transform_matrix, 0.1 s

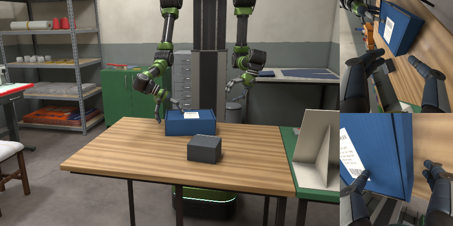R 544 -132 871, -5 37 -93, 13 -92 -37, 117, tips 0 -68 145, 12 66 146, -12 66 147. L 464 181 978, 44 -69 -57, -31 49 -82, 50, tips 0 34 146, 12 -33 147, -12 -33 147. Base. Camera 1974 222 1344, -93 -23 -30, -23 97 -2
right matrix: 0.990 0.129 -0.051 0.544 0.138 -0.920 0.365 -0.132 0.000 -0.369 -0.929 0.871; gripper: 0.117; thumb: 0.000 -0.068 0.145; index: 0.012 0.066 0.146; middle: -0.012 0.066 0.147
left matrix: -0.842 -0.308 0.444 0.464 -0.540 0.485 -0.688 0.181 -0.004 -0.818 -0.575 0.978; gripper: 0.050; thumb: 0.000 0.034 0.146; index: 0.012 -0.033 0.147; middle: -0.012 -0.033 0.147
base: 0.000 0.000 0.000

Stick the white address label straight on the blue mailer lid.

right matrix: 0.989 0.140 -0.046 0.544 0.147 -0.936 0.319 -0.134 0.001 -0.323 -0.946 0.887; gripper: 0.109; thumb: 0.000 -0.060 0.148
left matrix: -0.843 -0.307 0.442 0.464 -0.538 0.485 -0.689 0.180 -0.002 -0.819 -0.574 0.978; middle: -0.012 -0.032 0.147
